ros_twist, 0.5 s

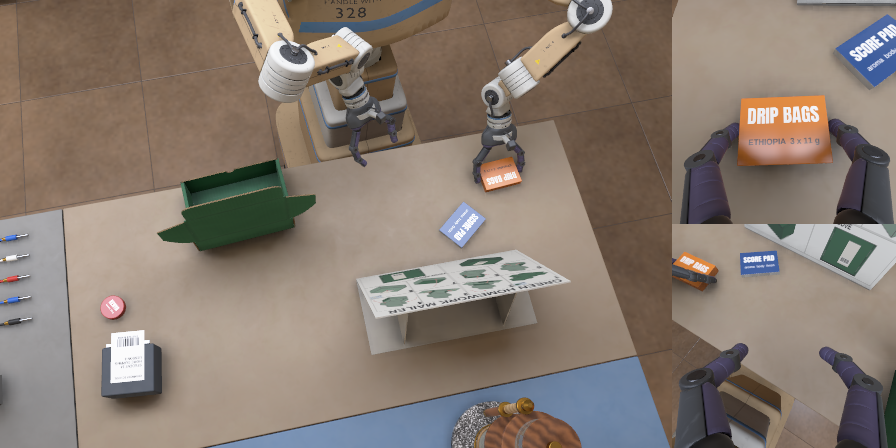R 358 -59 137, 52 24 -82, 42 -91 0, 84, tips 0 -50 146, 0 50 146. L 455 257 15, 58 0 -82, 0 -100 0, 101, tips 0 60 147, 0 -58 147. Base. Camera 985 -359 1545, -31 10 -94, 27 96 1

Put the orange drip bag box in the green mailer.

right_twist: {linear: {x: 0.000, y: 0.000, z: 0.000}, angular: {x: 0.00, y: 0.00, z: 0.00}}
right_gripper: {position: 0.084}
right_thumb: {thumb_x: 0.000, thumb_y: 0.000, thumb_z: 0.000}
right_index: {index_x: 0.000, index_y: 0.000, index_z: 0.000}
left_twist: {linear: {x: 0.000, y: -0.001, z: 0.000}, angular: {x: 0.00, y: 0.00, z: 0.00}}
left_gripper: {position: 0.078}
left_thumb: {thumb_x: 0.000, thumb_y: -0.038, thumb_z: 0.000}
left_index: {index_x: 0.000, index_y: 0.057, index_z: -0.002}
cmd_vel: {linear: {x: 0.000, y: 0.000}, angular: {z: 0.000}}
